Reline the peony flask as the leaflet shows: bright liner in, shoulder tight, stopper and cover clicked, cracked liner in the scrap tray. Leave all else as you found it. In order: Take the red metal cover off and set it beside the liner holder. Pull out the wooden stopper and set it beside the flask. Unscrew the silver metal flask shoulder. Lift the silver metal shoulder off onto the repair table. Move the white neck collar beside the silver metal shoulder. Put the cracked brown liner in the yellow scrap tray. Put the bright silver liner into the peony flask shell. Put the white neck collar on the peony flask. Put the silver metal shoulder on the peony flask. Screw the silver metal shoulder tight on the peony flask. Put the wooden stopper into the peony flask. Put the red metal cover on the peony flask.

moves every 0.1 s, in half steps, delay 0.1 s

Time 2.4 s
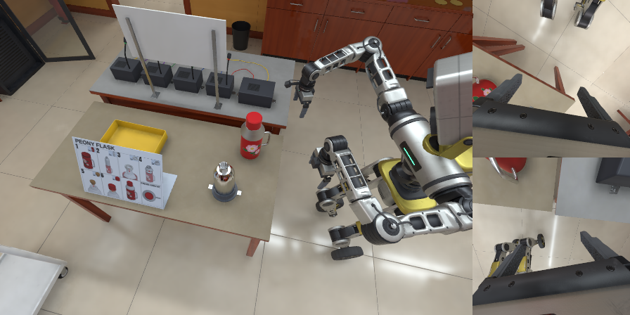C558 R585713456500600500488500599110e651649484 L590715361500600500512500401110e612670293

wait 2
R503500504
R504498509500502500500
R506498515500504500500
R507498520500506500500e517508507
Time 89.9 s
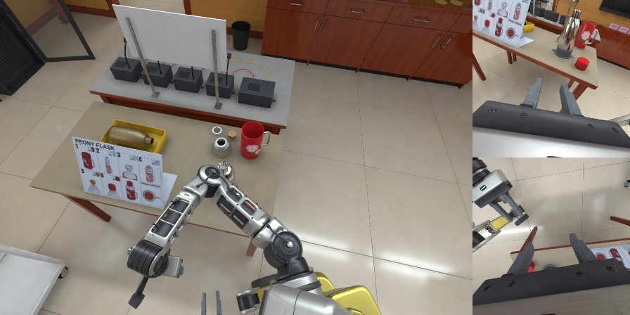C558 R457695265500600500400500509070e484666327 L487737252487534593599500514036e523715135

L502500501 B433495583
B432495585
B431494586
B430494586
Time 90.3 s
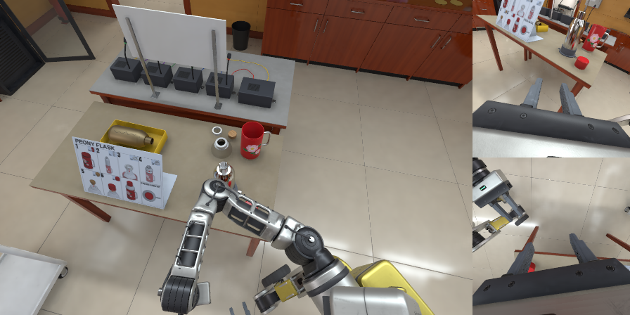C558 R478695248500600500401500484070e489666315 L511738243464534587592500538036e575715139

B429494586
B429495587
R500500500 L500500500 B429495587
B430494587
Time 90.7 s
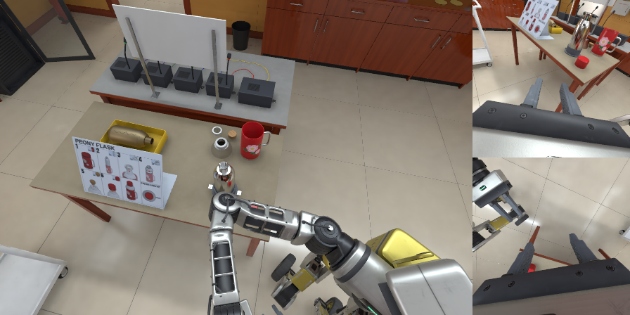C558 R504695237500600500409500459070e498666304 L537737241442534575579500561036e626715156

B430494587
B430494586
B431495585
B432495584
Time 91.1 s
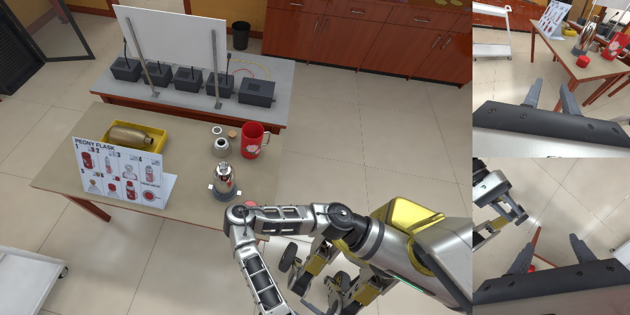C558 R533695233500600500423500437070e509666295 L563737245425534557560500580036e671715186

B433495583
B434495581
B436495579
B438496576
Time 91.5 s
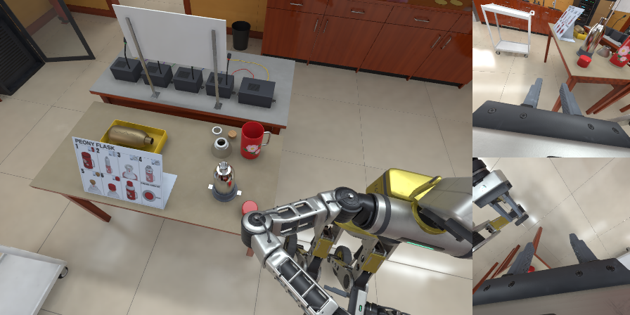C558 R560695236500600500441500419070e521666290 L587737255413534536539500592036e706715225

B440496574
B442496572
B444496569
B447497566
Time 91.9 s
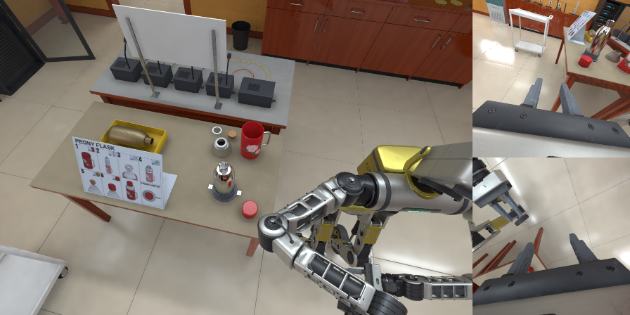C558 R583694244500600500461500408070e533666289 L605737269407534516517500599036e727715267

B449497562
L498500499 B452498559
R497500501 B455498556
B458498552
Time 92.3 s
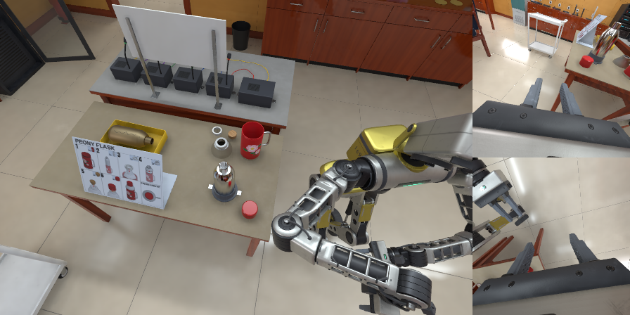C558 R600695255500600500479500402070e543666289 L617737284406534498498500600036e738715305

B461498548
B464499544
B467499540
B471499535
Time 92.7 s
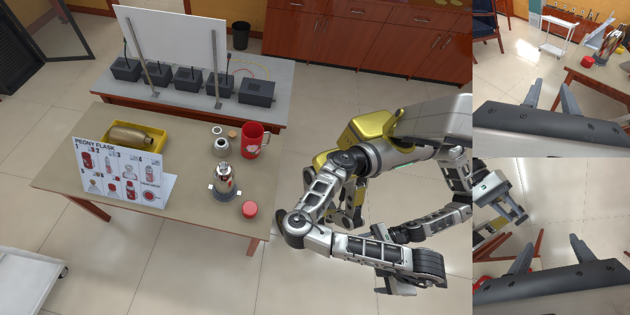C558 R612694266500600500493500400070e550666291 L625737296407534484483500599036e741715335

B475499531
B479500527
B482500522
R498500499 B486500517
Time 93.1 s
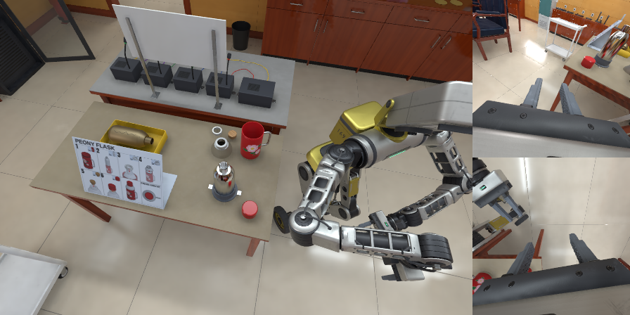C558 R619694274500600500503500400070e555666293 L629737305409534475474500596036e741715355

L497500501 B489500513
R498502499 B493500508
B497500504
R500500500
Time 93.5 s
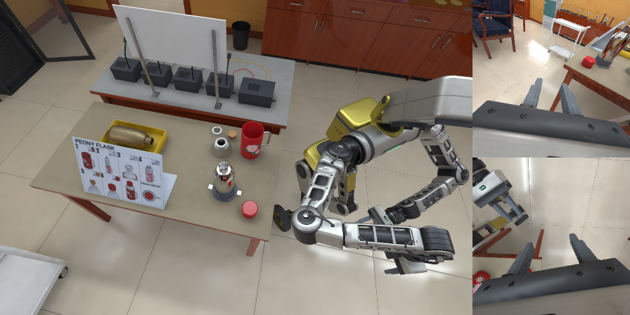C558 R622695277500600500507500400070e557666294 L630737309410534471470500595036e740715364

hold
hold
hold
B500500499
B500500495
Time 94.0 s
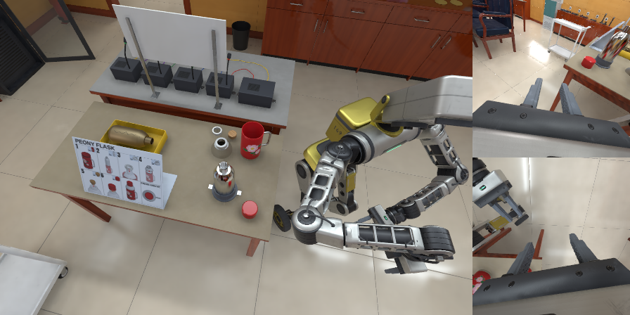C558 R622695277500600500507500400070e557666294 L630737309410534471469500595036e740715364

B500500488
B500500481
B500500475
B500500469
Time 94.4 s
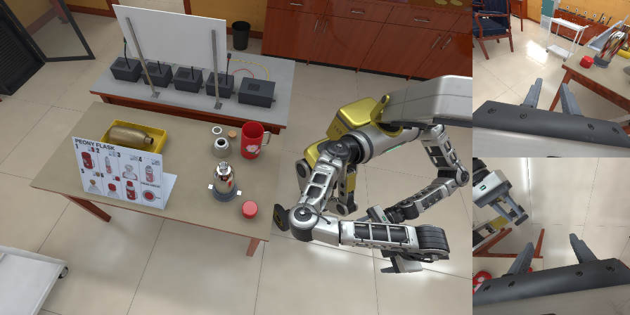C558 R618695278500600500504500400070e554666297 L627737310409534474473500596036e739715361

R497500501 B500500463
B500500457
B500500452
L497500501 B500500446
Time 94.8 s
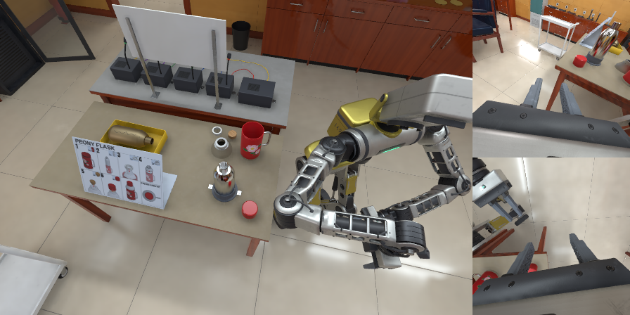C558 R605695281500600500493500400070e543666307 L618737312407534484483500599036e735715350

B500500441
B500500436
B500500432
B500500429
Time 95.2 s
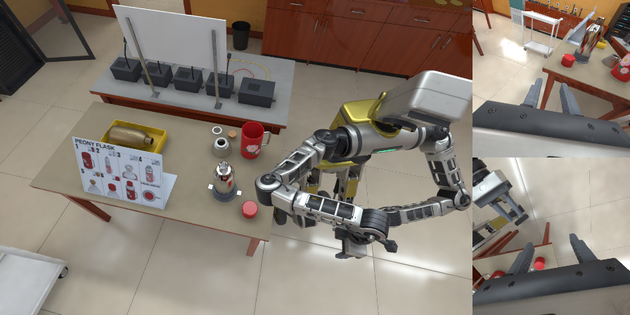C558 R586695289500600500476500403070e530666325 L604737317406534501501500600036e725715334

B500500426
B500500422
R499500502 B500500419
B500500418
